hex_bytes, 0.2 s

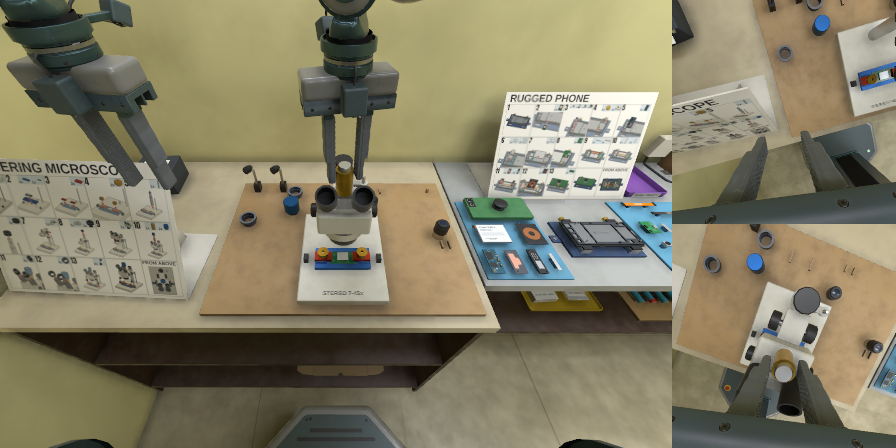R 16 286 380, 0 100 0, 98 0 21, 38. L -295 262 333, 0 100 0, 99 0 -13, 48. Base. Head 0 48. Camera 561, 0 74 67, 100 0 0

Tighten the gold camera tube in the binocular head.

8008008007FE7FE2E9B448008008008008008009F1800800800800800
